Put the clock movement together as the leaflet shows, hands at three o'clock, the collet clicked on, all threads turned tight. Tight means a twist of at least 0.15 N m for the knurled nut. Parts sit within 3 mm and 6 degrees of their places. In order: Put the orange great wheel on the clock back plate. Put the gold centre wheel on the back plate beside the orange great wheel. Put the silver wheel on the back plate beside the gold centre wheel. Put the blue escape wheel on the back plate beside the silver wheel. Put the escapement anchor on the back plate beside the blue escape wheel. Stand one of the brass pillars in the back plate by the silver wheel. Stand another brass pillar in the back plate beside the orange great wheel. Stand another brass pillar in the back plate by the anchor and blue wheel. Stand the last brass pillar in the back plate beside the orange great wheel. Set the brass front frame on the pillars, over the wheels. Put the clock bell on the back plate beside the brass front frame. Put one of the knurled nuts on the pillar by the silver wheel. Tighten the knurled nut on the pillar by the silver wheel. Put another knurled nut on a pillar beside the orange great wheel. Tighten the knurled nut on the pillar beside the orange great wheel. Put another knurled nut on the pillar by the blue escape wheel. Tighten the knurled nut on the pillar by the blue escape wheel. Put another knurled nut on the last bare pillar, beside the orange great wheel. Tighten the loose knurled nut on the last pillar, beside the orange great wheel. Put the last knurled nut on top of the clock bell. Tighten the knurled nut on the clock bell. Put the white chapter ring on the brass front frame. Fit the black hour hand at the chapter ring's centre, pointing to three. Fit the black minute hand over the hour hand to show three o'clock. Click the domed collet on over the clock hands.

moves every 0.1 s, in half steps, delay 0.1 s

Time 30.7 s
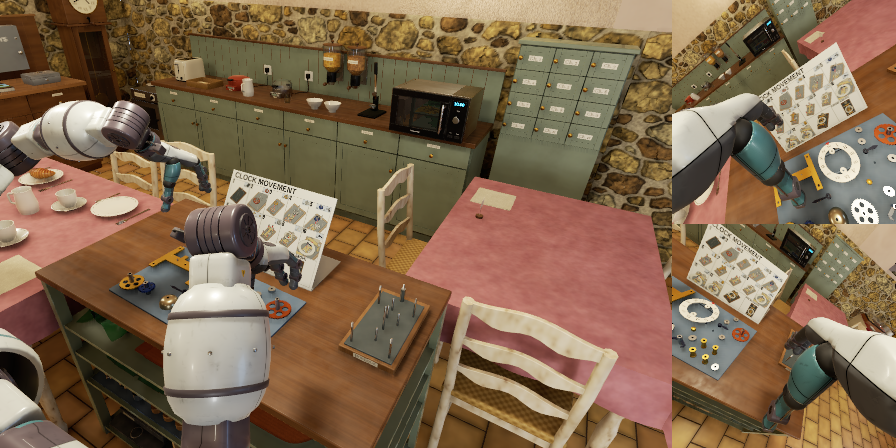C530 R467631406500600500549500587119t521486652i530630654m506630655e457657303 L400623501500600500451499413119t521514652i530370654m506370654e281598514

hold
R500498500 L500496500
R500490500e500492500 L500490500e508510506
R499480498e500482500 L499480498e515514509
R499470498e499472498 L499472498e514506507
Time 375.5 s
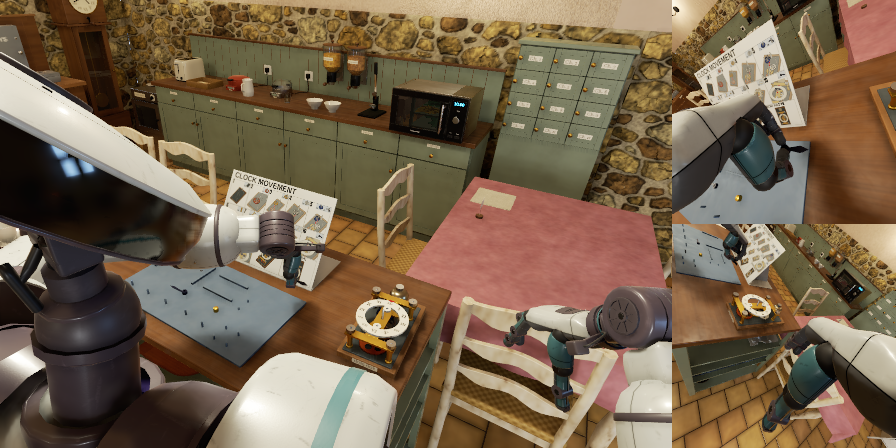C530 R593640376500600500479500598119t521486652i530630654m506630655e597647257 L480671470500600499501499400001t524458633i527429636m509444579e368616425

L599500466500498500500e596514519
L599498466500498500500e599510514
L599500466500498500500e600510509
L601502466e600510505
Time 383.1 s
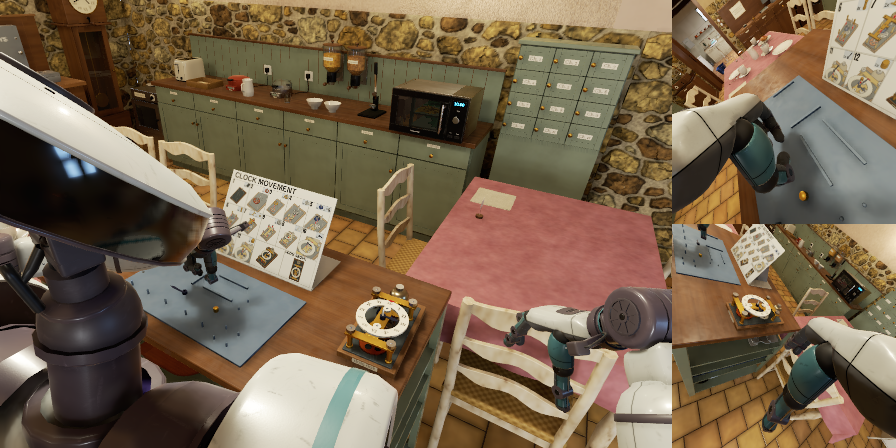C530 R593640376500600500479500598119t521486652i530630654m506630655e596647257 L403686487502600499581498442010t524464633i526421636m509446593e329617405

L424562520501486502500e485510483
L448554514501490502500
L475536507
L494516502502498501500
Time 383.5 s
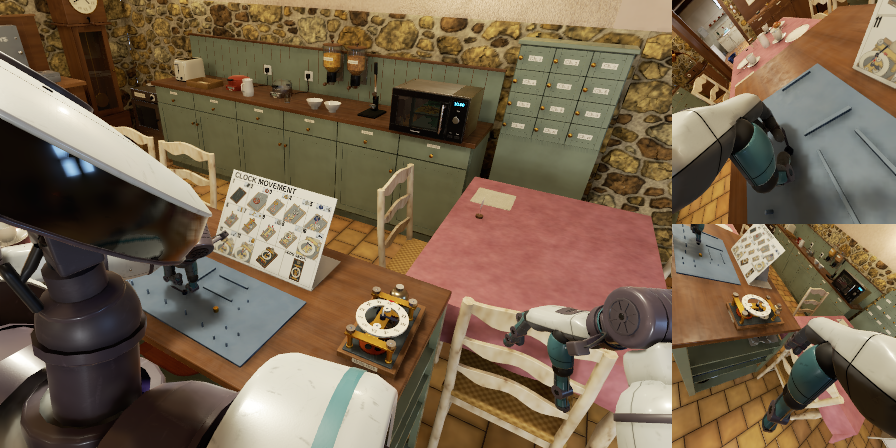C530 R593640376500600500479500598119t521486652i530630654m506630655e596647257 L389698491500600498586499449010t524464633i526421636m509446593e327619403

L500506500
hold
hold
hold
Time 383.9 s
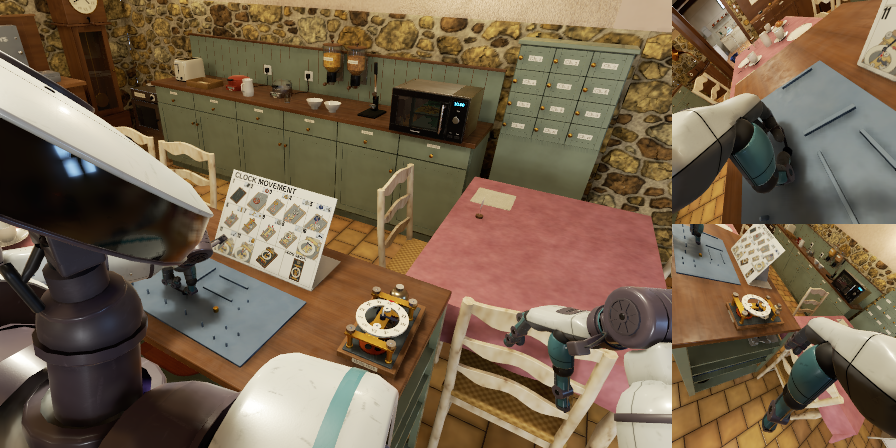C530 R593640376500600500479500598119t521486652i530630654m506630655e597647257 L388699491500600499586500449010t524464633i526421636m509446593e328620403

hold
L502502499499502498500
L502506499499504498500
L500510500
L500510500
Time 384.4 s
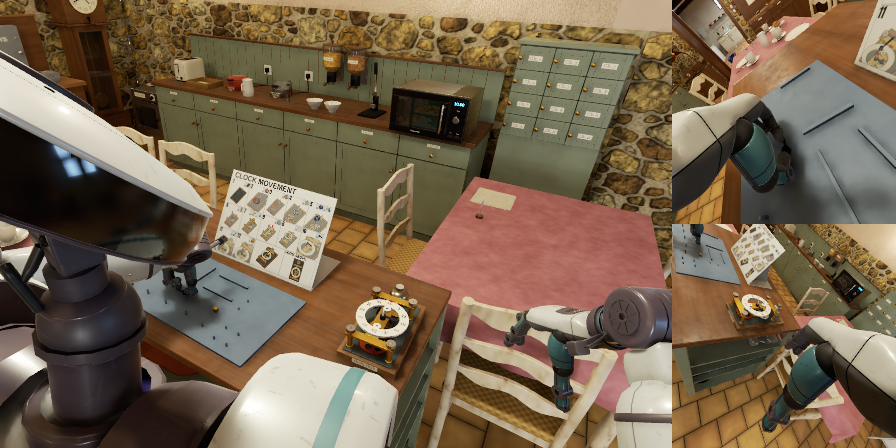C530 R593640376500600500479500598119t521486652i530630654m506630655e596647257 L389700491501600499585499448010t524464633i526421636m509446593e327620402

L500508500
hold
hold
Lt500498500i500503500
Lt500495500i500506500
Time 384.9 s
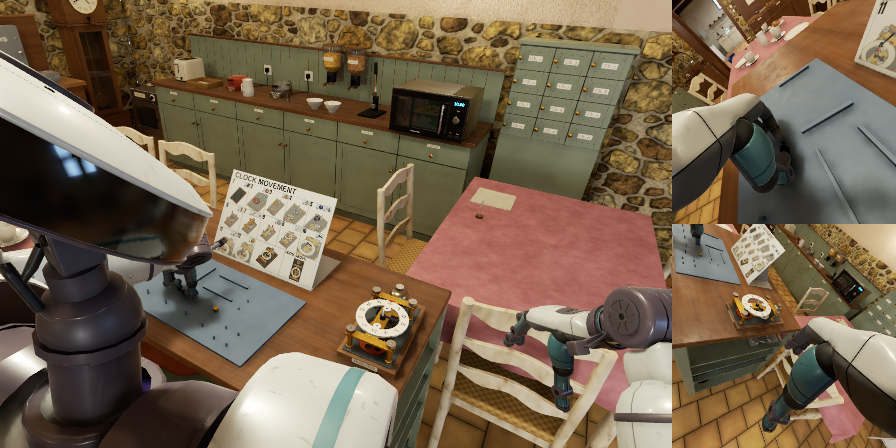C530 R593640376500600500479500598119t521486652i530630654m506630655e596647257 L389701491501600499585499448010t524464633i526421636m509446593e327621402

Li501506500
Lt500496500i501506500
Lt500497500i501506500
Li500506500
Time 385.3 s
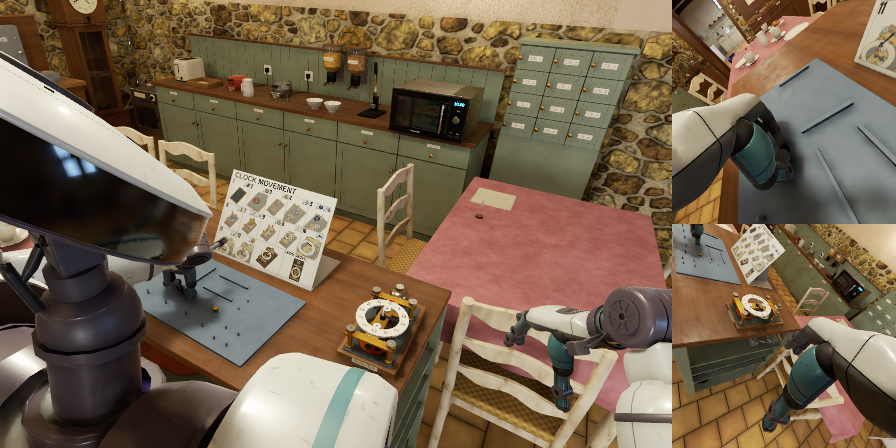C530 R593640376500600500479500598119t521486652i530630654m506630655e596647257 L389701491501600499585499448002t524459633i527427636m509446593e327621402

Lt500501499i500502498
Lt501499498i501503497m500500497
Lt501498498m500501496
L500498500t501495499i501504499
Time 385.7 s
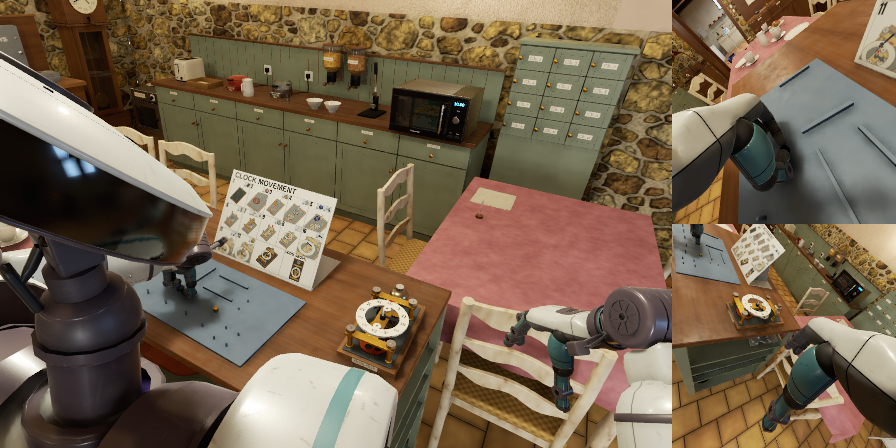C530 R593640376500600500479500598119t521486652i530630654m506630655e596647257 L389701491501600499585499448002t524460633i527430635m509446591e327621402

L500496500t500494499m500500496
L500494500t500494498i500505498m500500496
L500490500t500494497m500500496
L500474500i501506497m500500496
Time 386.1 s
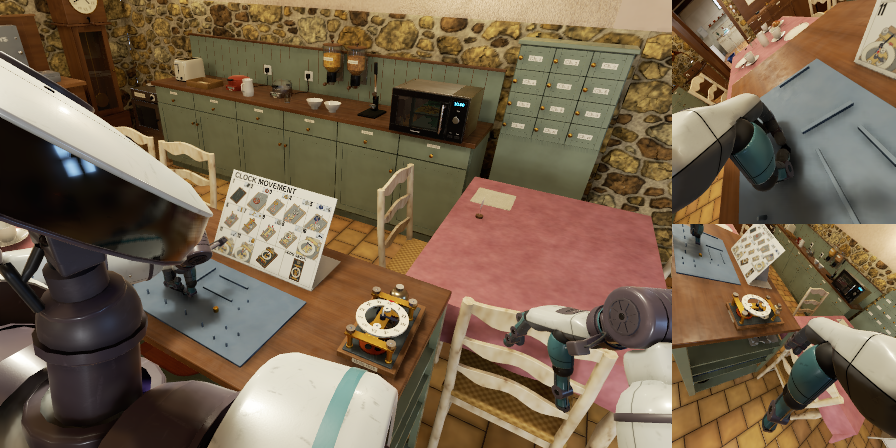C530 R593640376500600500479500598119t521486652i530630654m506630655e596647257 L389700490501600499585499448000t524459634i527430636m509446586e327620402

L504456499500502500500
L525438493500508500500m500500496
L548428487500514500500e504476514
L570428484498520501500m500499497e511476520
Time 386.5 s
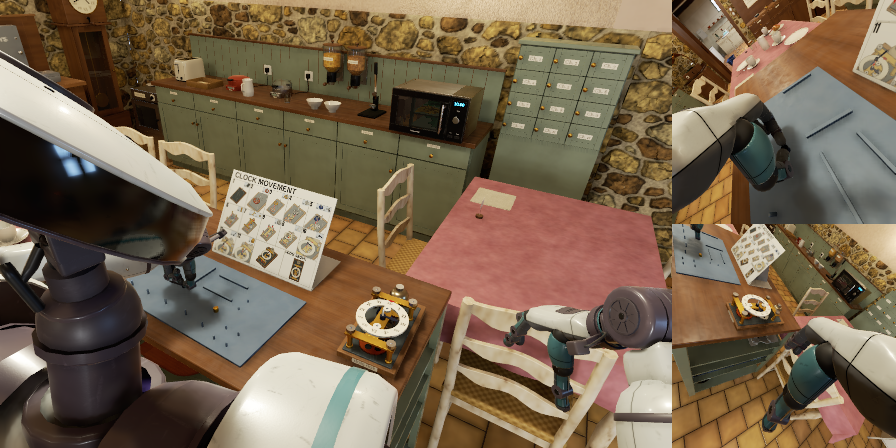C530 R593640376500600500479500598119t521486652i530630654m506630655e597647257 L392690490501600499583499445000t524459633i527430636m509446582e326616403

L584432480498524501500e520484522
L591436476498526501500e525488525
L591440476500526500500m500499499e527490526
L595460475500528500500e534498526
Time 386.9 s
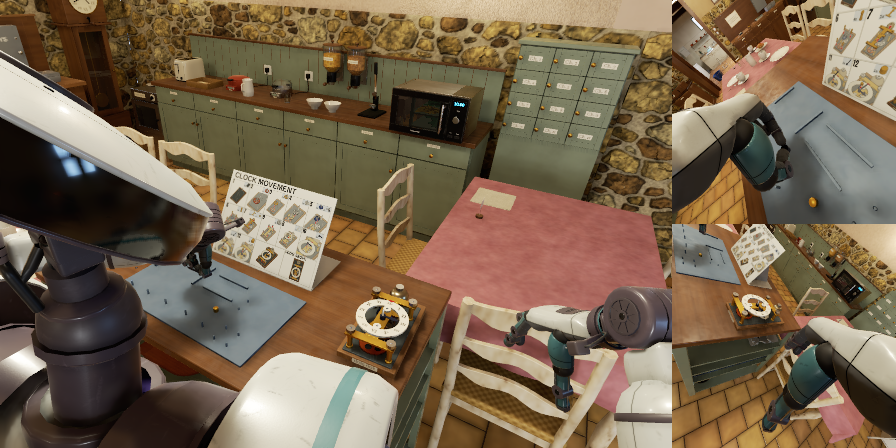C530 R593640376500600500479500598119t521486652i530630654m506630655e597647257 L410675485500600499572499431001t524459633i527430636m509445580e331613408

L601476474498530501500e542504526
L605490473498530499500e546508527
L605498473499530498500e548510527
L605504473500530500500e550512526
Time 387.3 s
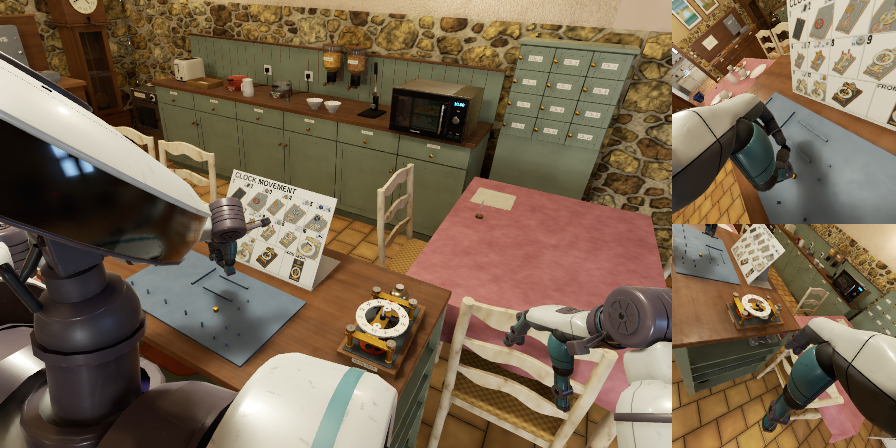C530 R593640376500600500479500598119t521486652i530630654m506630655e597647257 L431671479500600499556499417001t524459633i527430636m509444579e341615414

L605498475500530500500e555510527
L605500473499532498500e556510525
L604500471499532498500e555512523
L605500473499530498500e559510522
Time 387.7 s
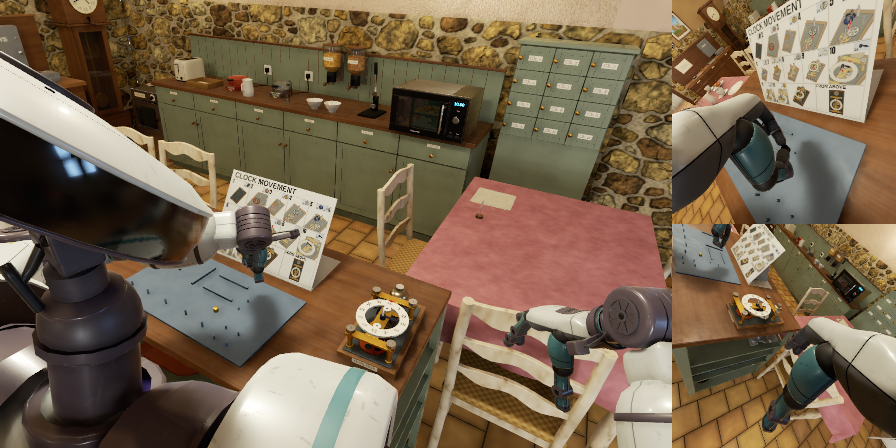C530 R593640376500600500479500598119t521486652i530630654m506630655e597647257 L454671473499600499535499406001t524459633i527430636m509444579e353617420

L605500473499530498500e562508523
L605500473499530498500e563506521
L604502471499530498500e565506518
L605498473501532498500e566504516
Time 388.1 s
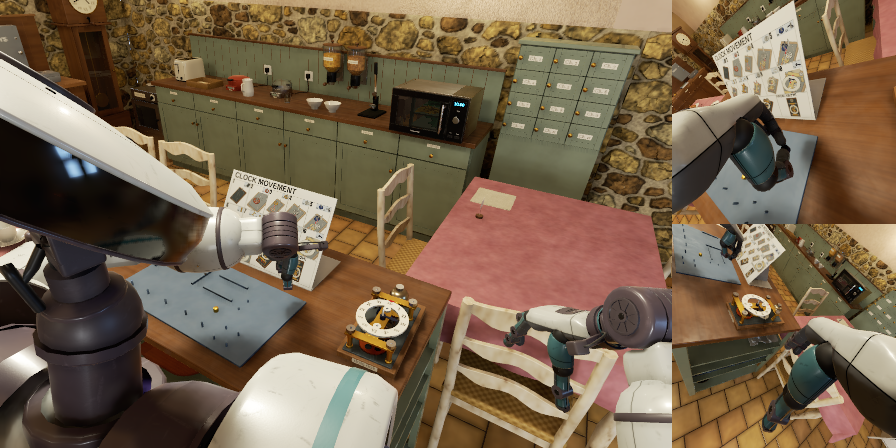C530 R593640376500600500479500598119t521486652i530630654m506630655e597647257 L476671467499600498513498401001t524459633i527430636m509444579e367618424

L604500471502532499500e566504516
L604500471500530500500e568504515
L605500473499530498500e569502513
L605500475499530498500e568502509
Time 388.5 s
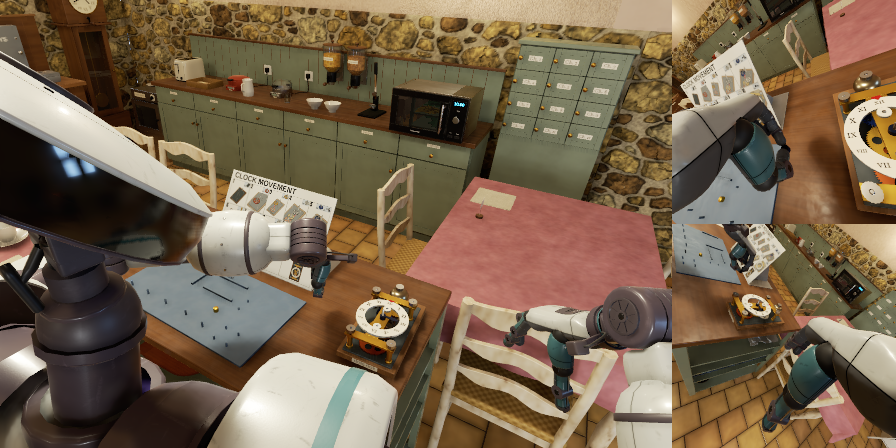C530 R593640376500600500479500598119t521486652i530630654m506630655e597647257 L499671461499600498490498401001t524459633i527430636m509444579e383619428

L605500473499532498500e570502507
L604500471501532498500e569500505
L600502472501530498500e569498503
L591502476499526498500e562500500
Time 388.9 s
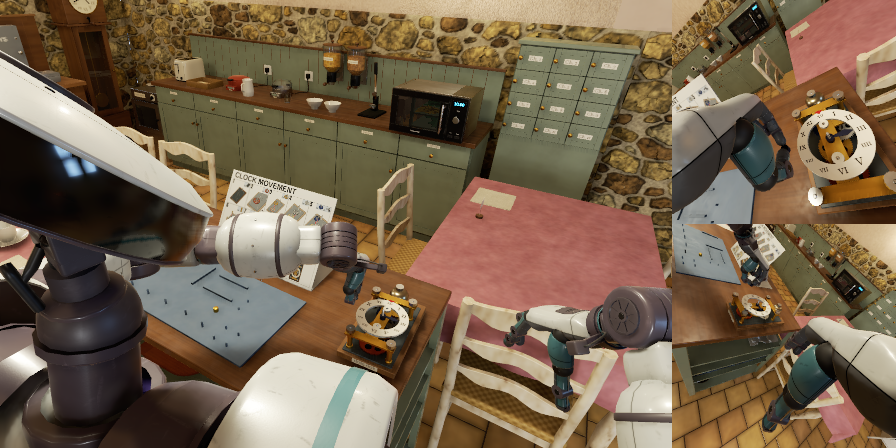C530 R593640376500600500479500598119t521486652i530630654m506630655e597647257 L521671455498600499467498406001t524459633i527430636m509444579e399618429

L574506481499522498500e551502499
L545514488499514498500
L517516495
L500512500
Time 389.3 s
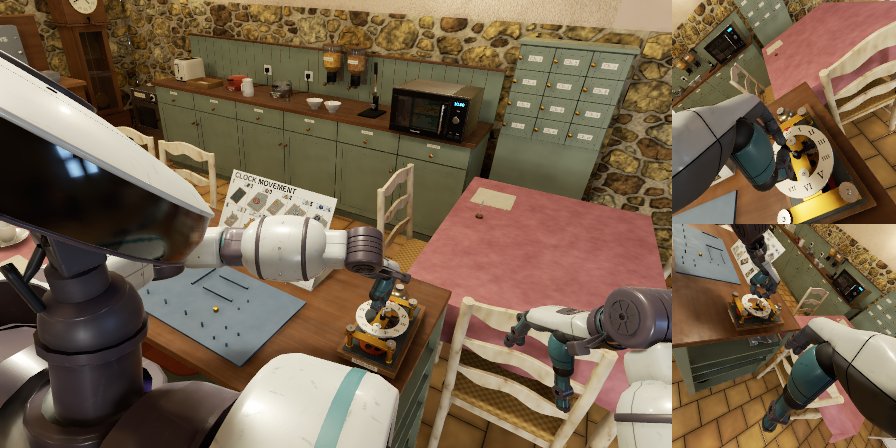C530 R593641376500600500479500598119t521486652i530630654m506630655e597647257 L535673451498600499455498411001t524459633i527430636m509444579e407619428

hold
hold
hold
hold
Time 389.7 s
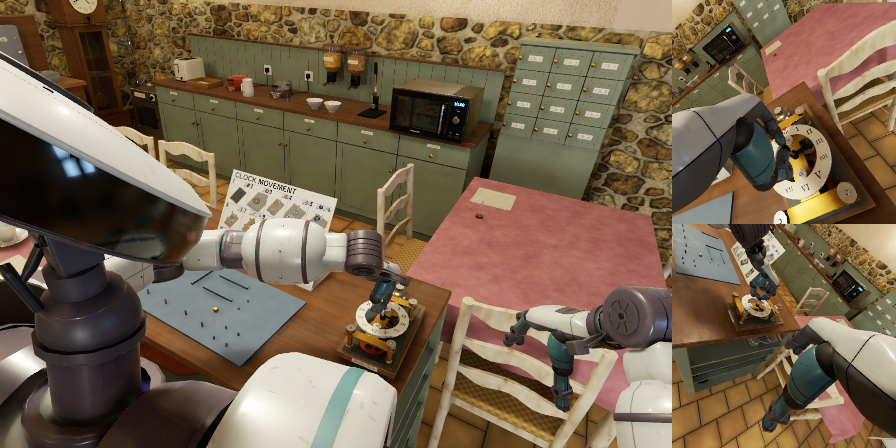C530 R593640376500600500479500598119t521486652i530630654m506630655e597647257 L534674451499600499455498411001t524459633i527430636m509444579e406620428

L500500500501502498500
L500500500500504494500
L498500501499508490500
L496500501500512485500
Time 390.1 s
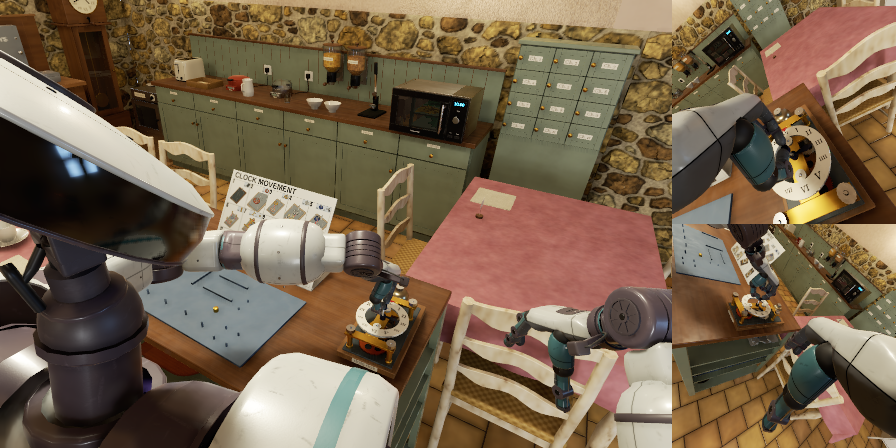C530 R593640376500600500479500598119t521486652i530630654m506630655e597647257 L535674451502600499453500412001t524459633i527430636m509444579e404621428

L497502503500510485500
L498506501499506490500
L500510500498504494500
L500512500
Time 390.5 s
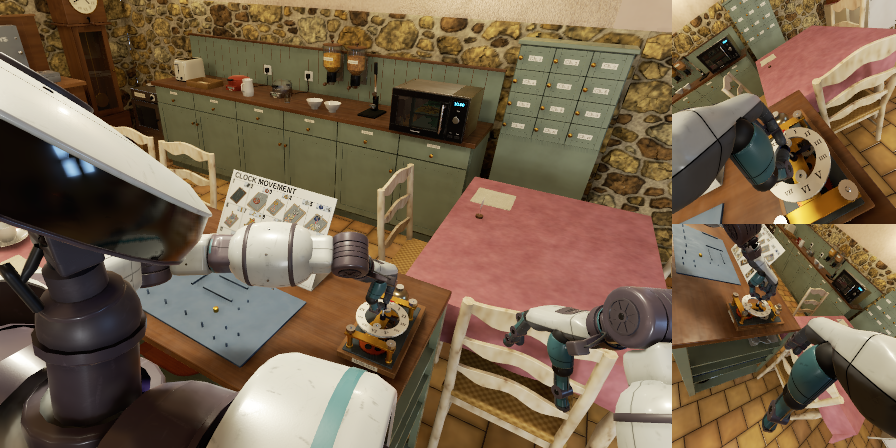C530 R593640376500600500479500598119t521486652i530630654m506630655e596647257 L534674452510599498448504415001t524459633i527430636m509444579e398623427

L500512500
L500512500
L500518500
L500520500
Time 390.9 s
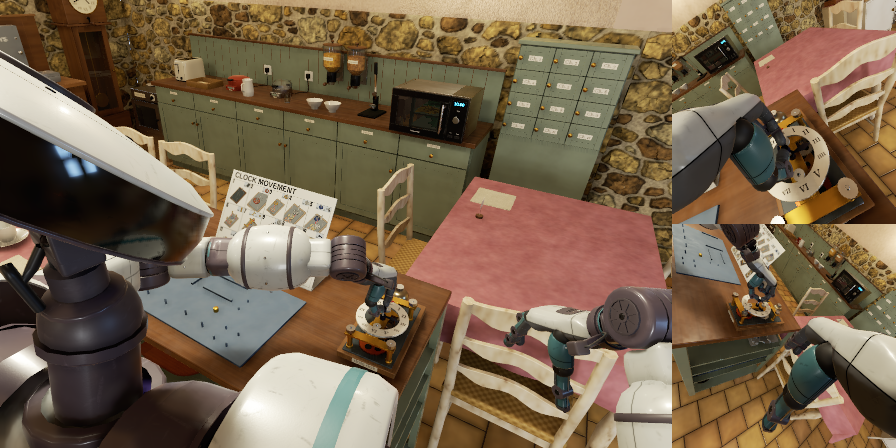C530 R593640376500600500479500598119t521486652i530630654m506630655e597647257 L535677452511599498447504415001t524459633i527430636m509444579e398625426

L500516500
L500510500e500498500
L500506500
hold
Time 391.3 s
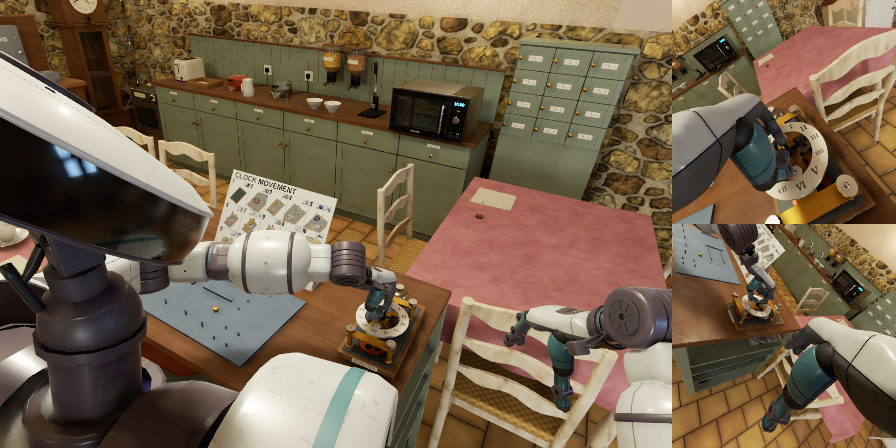C530 R593640376500600500479500598119t521486652i530630654m506630655e597647257 L535680452511599498447504415001t524459633i527430636m509444579e398625426

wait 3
Lt500497499i500503499
Lt500499500i500501500
Lt500501500i500499500
hold
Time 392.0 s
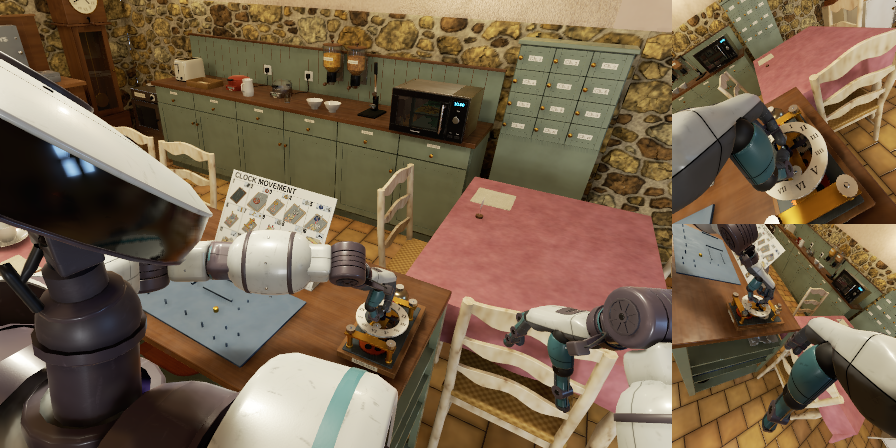C530 R593640376500600500479500598119t521486652i530630654m506630655e596647257 L535680452511599498447504415001t524459633i527430636m509444579e398626426

Lt500502500i500498500
Lt500502500i500498500
Lt500506500i499494500m500500501
Lt500504500i499493500m500501506
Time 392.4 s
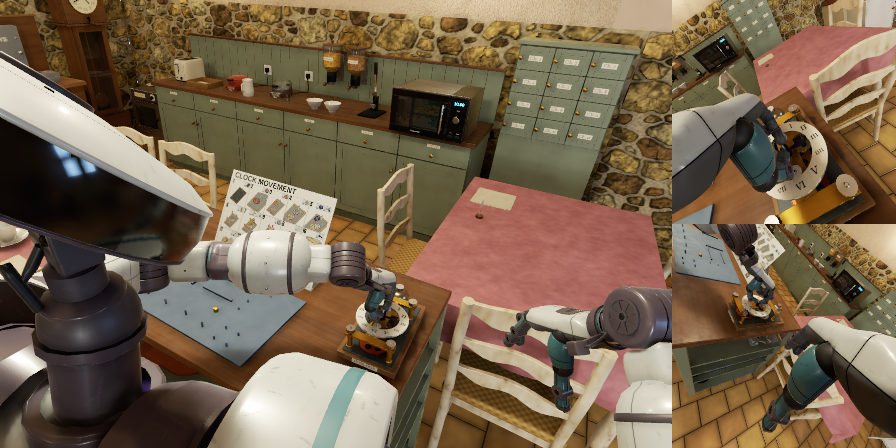C530 R593640376500600500479500598119t521486652i530630654m506630655e596647257 L535680452511599498447504415004t524461633i527427636m509444579e398626426

Lt500502500m500502509
Lt500499500m500502509
L500494500t500499500i500499499m500500507
L498482501m500499505
